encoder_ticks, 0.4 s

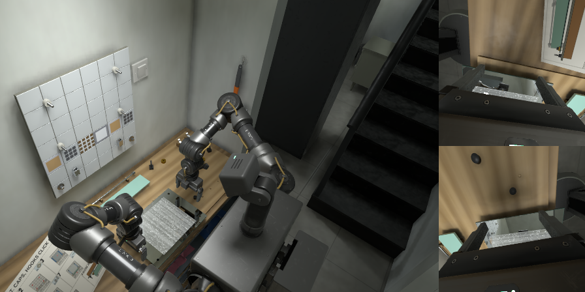R joints 104 35 -125 123 -61 -7 86, 436 -260 102, 4 -1 -100, -100 4 -4, 109. L joints 104 6 -128 110 -51 1 -84, 448 90 88, 0 -1 -100, 100 -6 0, 110. Torso joints 757. Base. Camera -57 506 1315, 31 -64 -70, -84 -54 12
3230,2448,621,3452,1352,1965,3022,109,3233,2121,596,3305,1464,2065,1097,110,757,0,0,2048

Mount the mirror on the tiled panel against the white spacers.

3193,2465,640,3437,1338,1968,3007,109,3233,2121,596,3306,1464,2065,1097,110,756,0,0,2048
